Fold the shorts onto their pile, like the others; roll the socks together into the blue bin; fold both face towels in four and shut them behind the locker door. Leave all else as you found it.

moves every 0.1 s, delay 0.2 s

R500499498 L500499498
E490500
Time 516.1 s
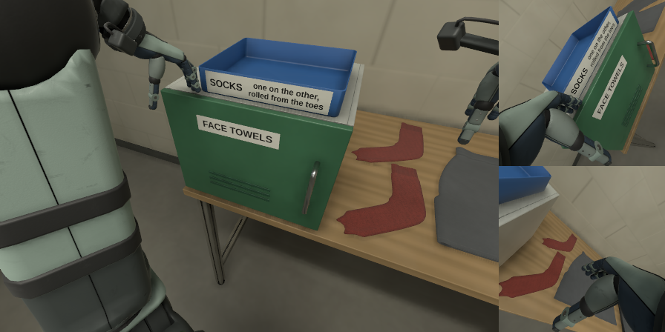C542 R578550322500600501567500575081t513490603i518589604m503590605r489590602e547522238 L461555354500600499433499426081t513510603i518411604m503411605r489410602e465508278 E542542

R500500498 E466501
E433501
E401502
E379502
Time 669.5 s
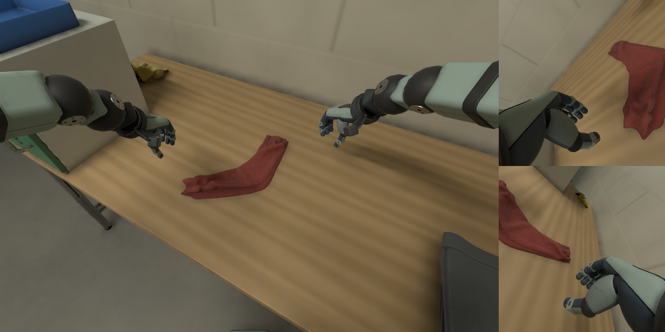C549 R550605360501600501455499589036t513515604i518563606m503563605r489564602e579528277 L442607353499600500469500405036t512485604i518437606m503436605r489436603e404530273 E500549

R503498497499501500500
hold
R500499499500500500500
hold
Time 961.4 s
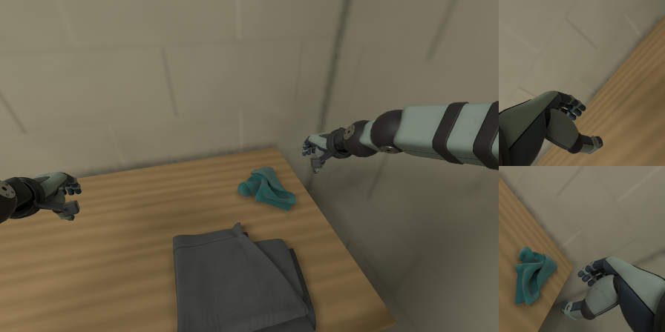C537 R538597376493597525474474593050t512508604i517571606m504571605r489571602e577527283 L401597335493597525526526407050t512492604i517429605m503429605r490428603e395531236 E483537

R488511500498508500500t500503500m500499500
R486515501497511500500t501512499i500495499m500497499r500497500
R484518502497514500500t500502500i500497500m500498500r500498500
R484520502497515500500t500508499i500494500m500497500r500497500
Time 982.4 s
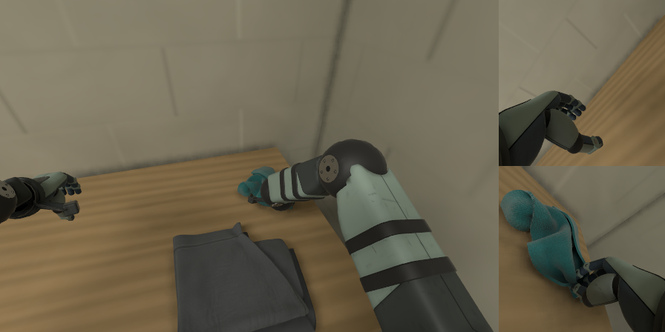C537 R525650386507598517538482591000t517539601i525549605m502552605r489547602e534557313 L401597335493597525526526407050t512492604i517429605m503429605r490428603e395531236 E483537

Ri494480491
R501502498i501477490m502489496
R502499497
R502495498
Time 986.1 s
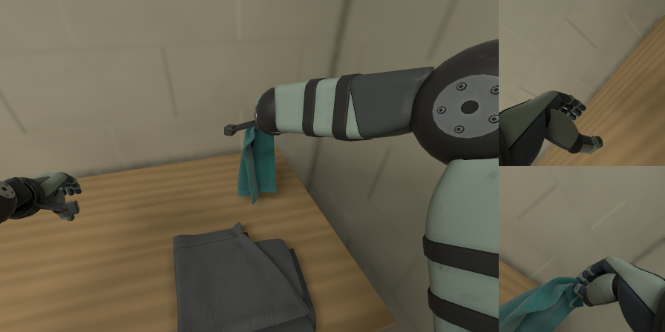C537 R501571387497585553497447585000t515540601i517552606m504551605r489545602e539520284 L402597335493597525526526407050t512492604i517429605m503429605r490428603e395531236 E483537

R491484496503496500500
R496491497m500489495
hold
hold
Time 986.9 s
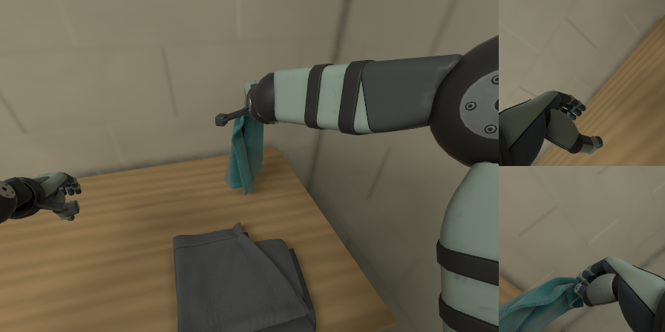C537 R497564385494582557492443582000t515540601i517552606m503550605r489545602e539518282 L402597335493597525526526407050t512492604i517429605m503429605r490428603e395531236 E483537

R502500499
hold
hold
hold
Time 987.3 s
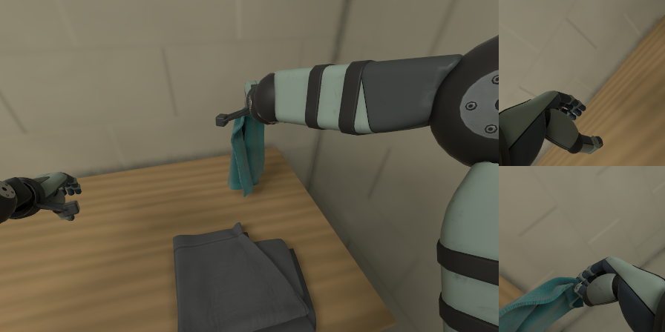C537 R497564385494582557492443582000t515540601i517552606m503550605r489544602e540518282 L402597335493597525526526407050t512492604i517429605m503429605r490428603e395531236 E483537

hold
R501496499e500498503 L501495499e500497502
R501489499e500492503 L501489499e500491502
R501482498e500485502 L501482499e501484502
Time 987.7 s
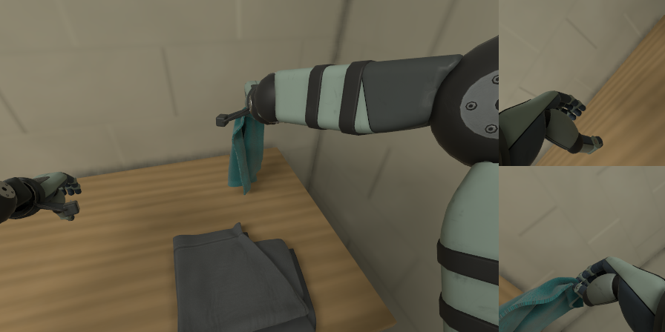C537 R497564385494582557492443582000t515540601i517552606m503550605r489544602e540518282 L402597335493597525526526407050t512492604i517429605m503429605r490428603e395531236 E483537

R501476498e499481501 L501477499e501480501
R501473499e499480501 L501473499e502478501
R501476499e499480501 L501476499e501479501
R501479499e499481502 L501479499e500480502
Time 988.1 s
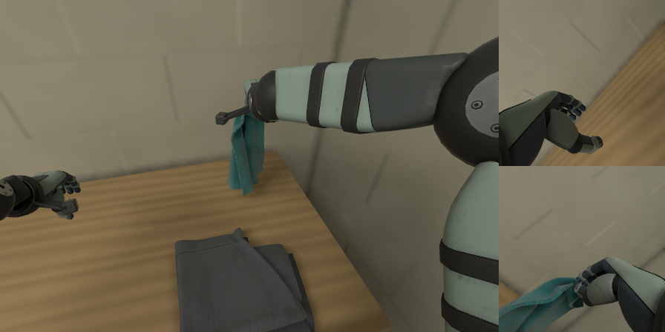C537 R497563385494582557492443582000t515540601i517552606m503550605r489544602e540519281 L402596335493597525526526407050t512492604i517429605m503429605r490428603e395532236 E483537

R501480499e499481502 L501480499e500481503
R501480499e499481502 L501480499e500481502
R501480499e499481502 L501480499e500481502
R501479499e499481502 L501479499e500480502
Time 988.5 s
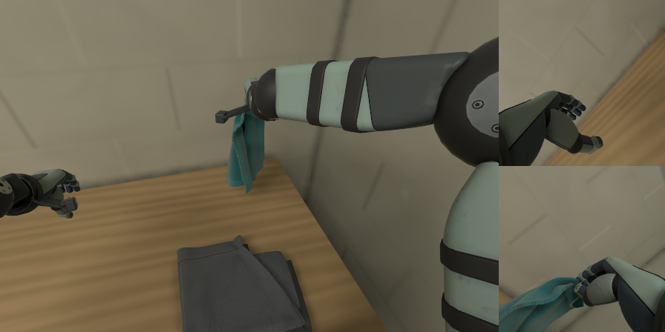C537 R497563385494582557492443582000t515540601i517552606m503550605r489544602e540519281 L402595335493597525526526407050t512492604i517429605m503429605r490428603e396531235 E483537

R501479499e499481502 L501479499e500480502
R501478499e499481502 L501479499e501480502
R501479499e499481502 L501480499e500480502
R501483499e499481503 L501483499e499482503
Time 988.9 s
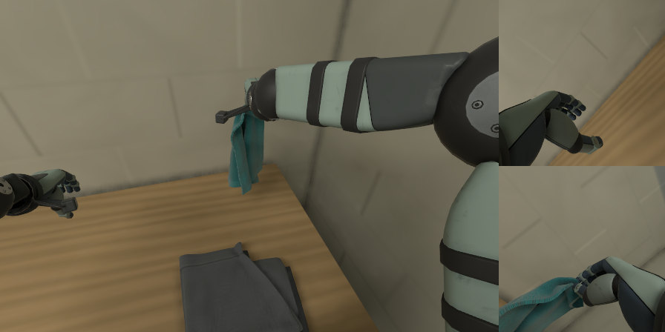C537 R497563385494582557492443582000t515540601i517552606m503550605r489544602e540519281 L402595335493597525526526407050t512492604i517429605m503429605r490428603e396531236 E483537

R501490498e499486504 L501490498e499487504
R501497499
hold
hold
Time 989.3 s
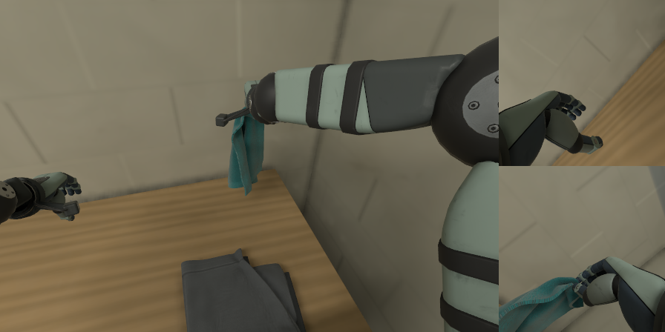C537 R497564385494582557492443582000t515540601i517552606m503550605r489544602e540519282 L402597335493597525526526407050t512492604i517429605m503429605r490428603e395531236 E483537

hold
hold
L501498499
hold
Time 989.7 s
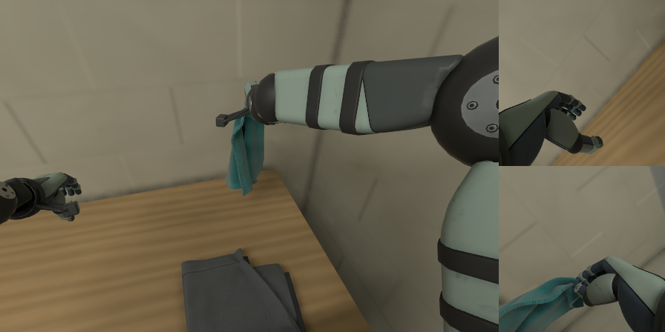C537 R497564385494582557492443582000t515540601i517552606m503550605r489544602e540519282 L402597335493597525526526407050t512492604i517429605m503429605r490428603e395531236 E483537

B500503500
B499509500
R500499498 B499517500
B498524499
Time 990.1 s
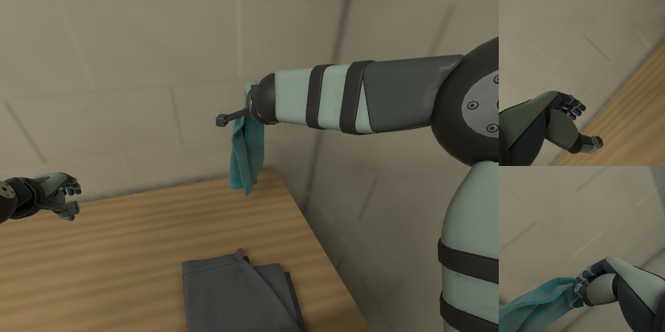C537 R497564385494582557492443582000t515540601i517552606m503550605r489544602e540519282 L401597335493597525526526407050t512492604i517429605m503429605r490428603e395531236 E483537

B498531499
B497537500
B497542500
B496547499
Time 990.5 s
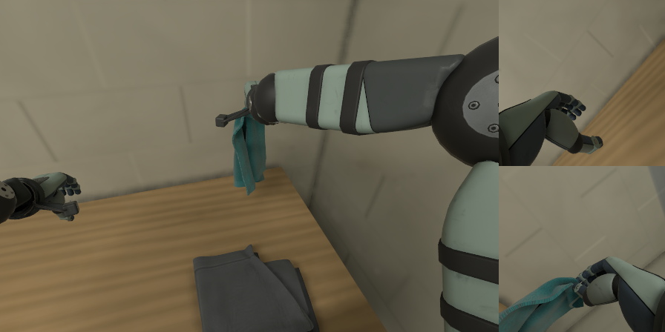C537 R497564385494582557492443582000t515540601i517552606m503550605r489544602e541518282 L401597335493597525526526407050t512492604i517429605m503429605r490428603e396531236 E483537

B496552499
B496557499
B496560499
B495562499
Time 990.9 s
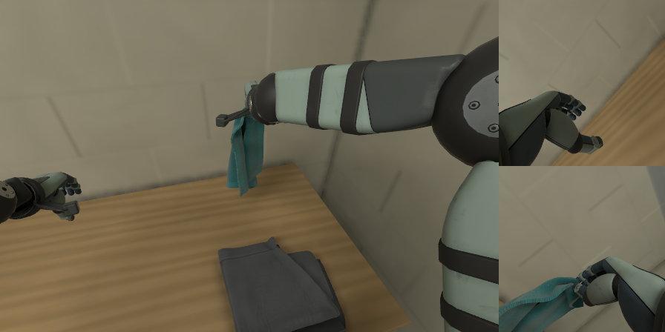C537 R497564385494582557492443582000t515540601i517552606m503550605r489544602e542518283 L401597335493597525526526407050t512492604i517429605m503429605r490428603e397531237 E483537

B495563500
B495564499
B496564499
B495563499
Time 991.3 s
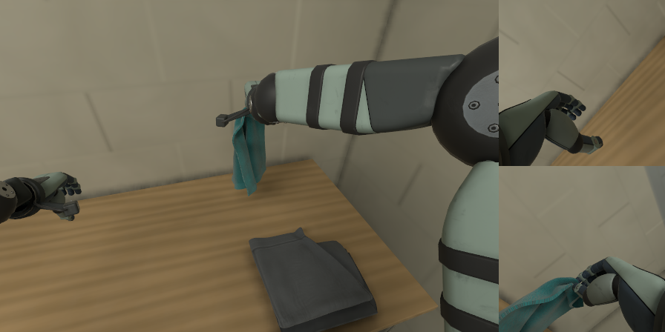C537 R497564385494582557492443582000t515540601i517552606m503550605r489544602e544518283 L402597335493597525526526407050t512492604i517429605m503429605r490428603e399531237 E483537

B495562499
B496560499
B496557499
B496552500
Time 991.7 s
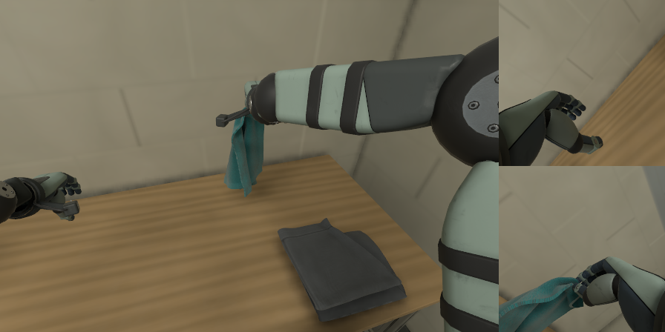C537 R497564385494582557492443582000t515540601i517552606m503550605r489544602e543518283 L402597335493597525526526407050t512492604i517429605m503429605r490428603e399531237 E483537

B496547500
B497543499
B497537499
B498531499
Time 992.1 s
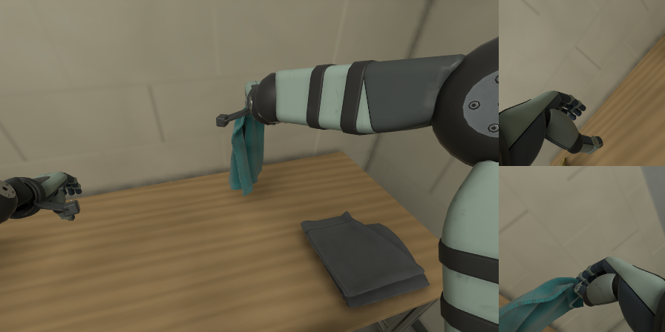C537 R497564385494582557492443582000t515540601i517552606m503550605r489544602e543519283 L402597335493597525526526407050t512492604i517429605m503429605r490428603e399531237 E483537

B498524500
B499517500
B499510500
hold
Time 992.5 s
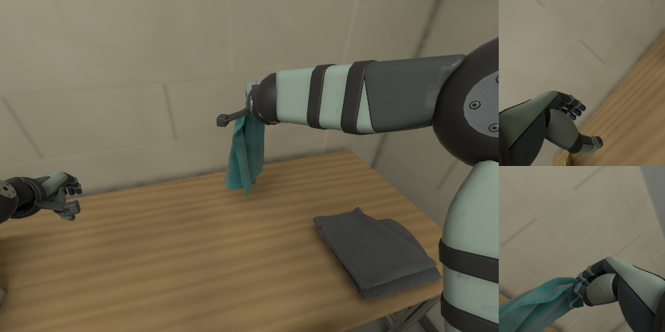C537 R497564385494582557492443582000t515540601i517552606m503550605r489544602e542519283 L402597335493597525526526407050t512492604i517429605m503429605r490428603e397531237 E483537

hold
hold
hold
hold
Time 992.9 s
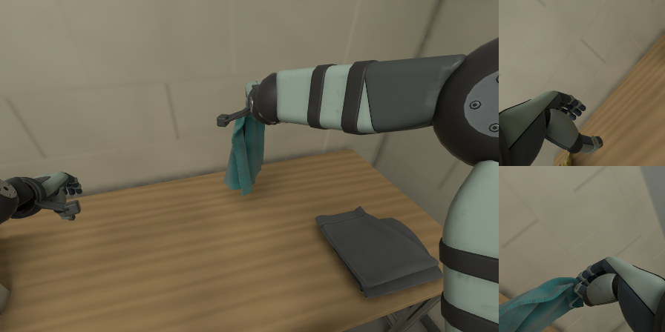C537 R497564385494582557492443582000t515540601i517552606m503550605r489544602e540519282 L402597335493597525526526407050t512492604i517429605m503429605r490428603e396531236 E483537

hold
E504500
E522503
E547507
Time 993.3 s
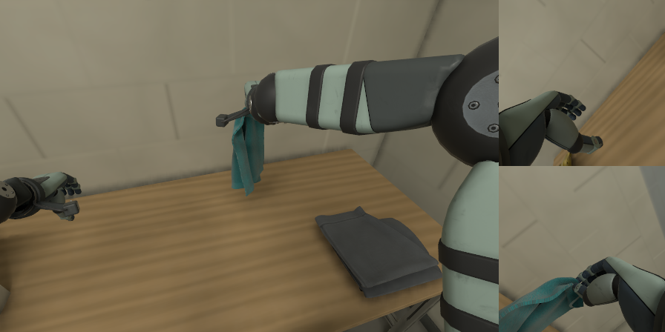C537 R497564385494582557492443582000t515540601i517552606m503550605r489544602e540518282 L402597335493597525526526407050t512492604i517429605m503429605r490428603e396531236 E483537

E565511
E563511
hold
hold
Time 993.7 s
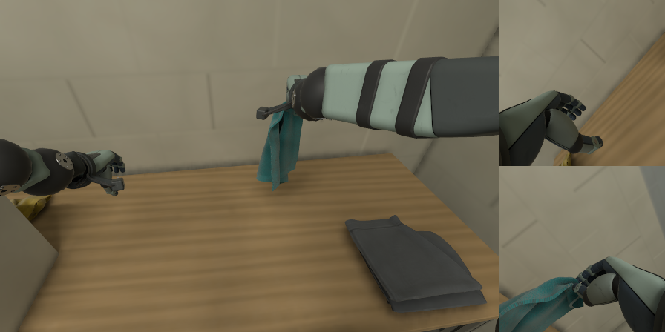C539 R527564382505582557508443582000t515540601i517552606m503550605r489544602e550518272 L424596351498597526508526404050t512492604i517429605m503429605r490428603e399530255 E494539

hold
hold
hold
hold
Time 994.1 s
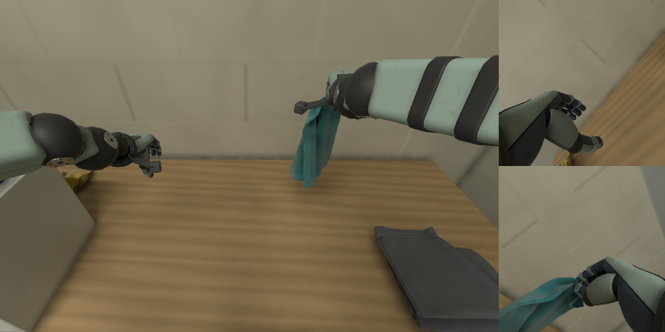C540 R544563378511582556516443580000t515540601i517552606m503550605r489544602e555517267 L438596358501597526498526403050t512492604i517429605m503429605r490428603e403530265 E500540

hold
hold
R498499498500499500500 L503501499500501498500r500501500
R496499498500498500500 L506504499500502495500t500499500i500501500m500501500
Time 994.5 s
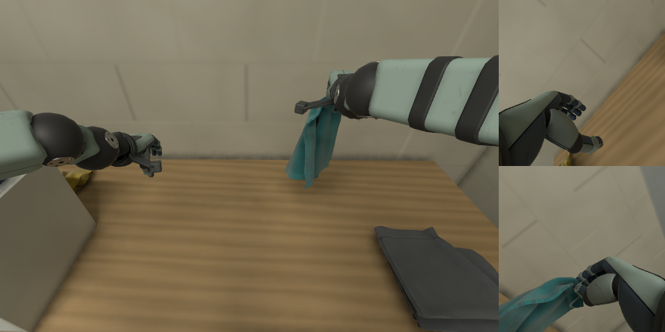C540 R544563378511582556516443580000t515540601i517552606m503550605r489544602e555517267 L438596358501597526497526403050t512492604i517429605m503429605r490428603e403529265 E500540

R492499498500497500500 L509507499500503492500
R489499498500496500500 L511510500499504489500r500501500
R487499498500495500500 L512512500499504487500t501495500i500502500m500501500
R486500499501494500500 L514513501499505486500t500499500m500501500r500501500
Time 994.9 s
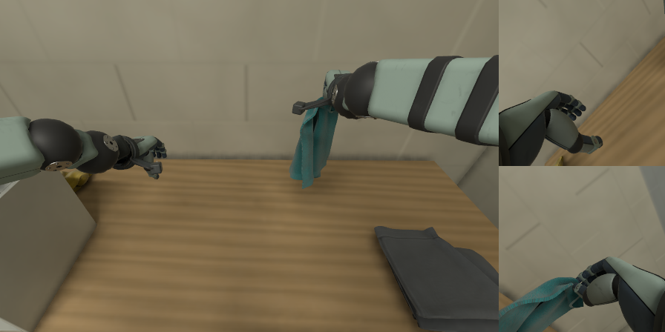C540 R540563378509582556513443581000t515540601i517552606m503550605r489544602e554517266 L442599358513596525496525403049t512491604i517430605m504430605r490429603e399533266 E500540

R485500498501494500500 L515513501499505485500t500495500i500503500m500502500
R486499498500494500500 L515513501500505485500t500501500i500501500r500501500
R486498498500494500500 L515514500500505485500r500501500
R487499498500494500500 L515514500499505485500t500501500m500501500r500502500
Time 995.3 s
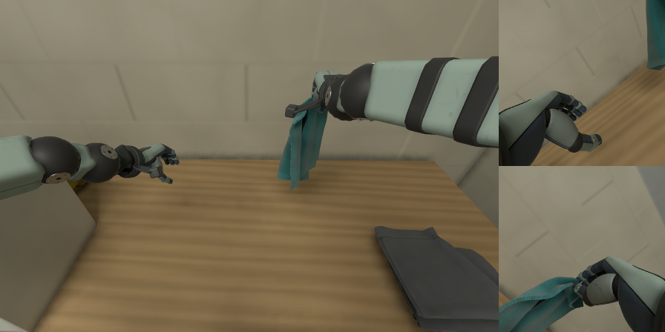C540 R533563378504582557505443582000t515540601i517552606m503550605r489544602e554517266 L449605359535591522495525403044t513488605i517432605m504431605r490430603e394542269 E500540

R486500498500494500500 L515513500499505486500
R486499499500494501500 L516513500500505486500
R486499498500494501500 L516514500500505485500t500495500i500503500m500501500
R487499498500495500500 L515514501499505485500t500499500i500501500r500501500
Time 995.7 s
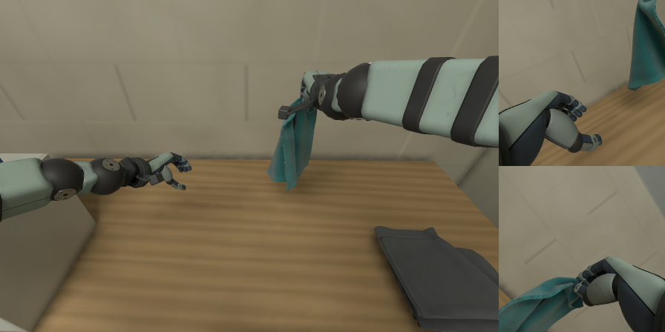C540 R528563378500582557499443582000t515540601i517552606m503550605r489544602e554517267 L455610359553583518493525403044t512489604i517432605m504432605r490432603e391548271 E500540

R487499498500495500500 L515514501499505485500t500495500i500503500m500502500
R486499498501494500500m501489495 L516514501500505486500t500501500i500501500r500502500
R487499498501494500500 L515513500500505487500
R489500498500495500500 L513511500499504488500t500501500
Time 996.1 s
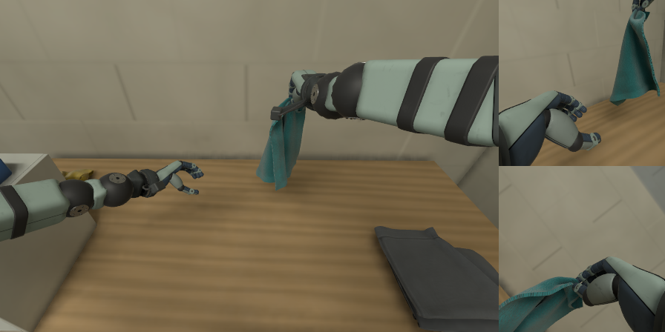C540 R521563377495582557493443582000t515540601i517552606m503550605r489544602e554518267 L462616360571569512492525404040t513486605i517434605m504434605r490433603e390558276 E500540

R492500498500496500500 L510509500499503490500
R495499498 L508506499500502493500
R498499498500499500500 L505502498
R500499498
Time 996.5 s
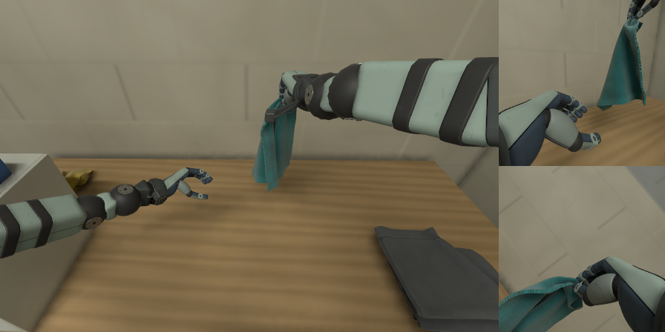C540 R516563377491582557487443581000t515540601i517552606m502549605r489544602e554518268 L467620360582557507491526404040t512487605i517435605m504434605r490434603e391567280 E500540

hold
L501499499500500500500
hold
hold
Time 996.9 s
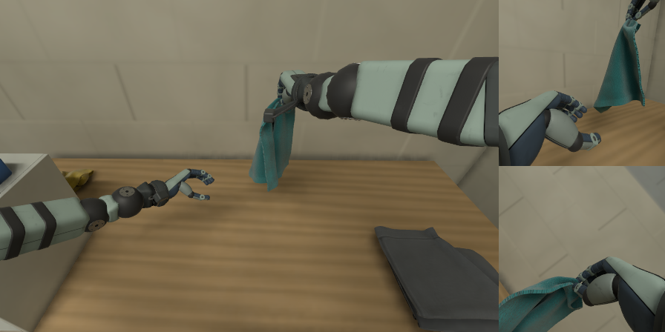C540 R516563377491582557486443581000t515540601i517552606m502549605r489544602e553518268 L468621360583555507491526404040t512487605i517435605m504434605r490434603e391569281 E500540

R501499499 L502500499
L502500499
hold
hold
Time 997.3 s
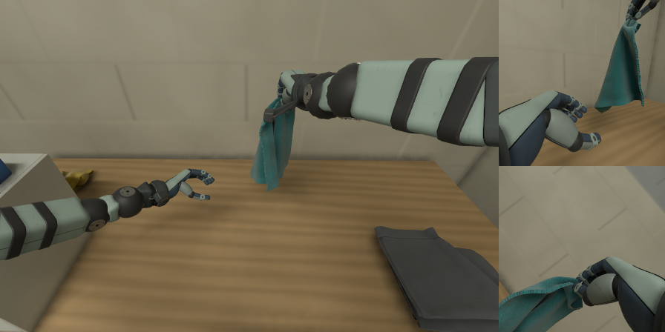C540 R516563377491582557486443581000t515540601i517552606m502549605r489544602e553518268 L468621360583555507491526404040t512487605i517435605m504434605r490434603e391569281 E500540

hold
hold
hold
L501499499
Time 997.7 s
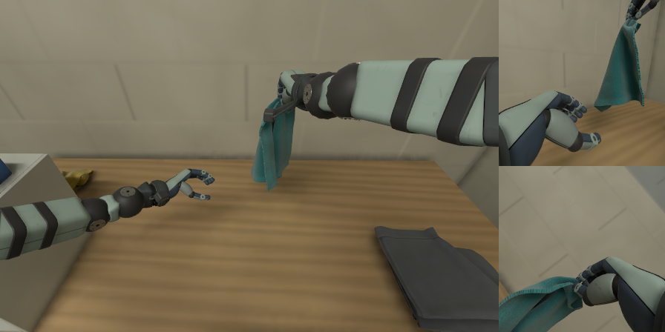C540 R516563377491582557486443581000t515540601i517552606m502549605r489544602e553518268 L468621361583555507491526404040t512487605i517435605m504434605r490434603e392569282 E500540

hold
hold
hold
hold
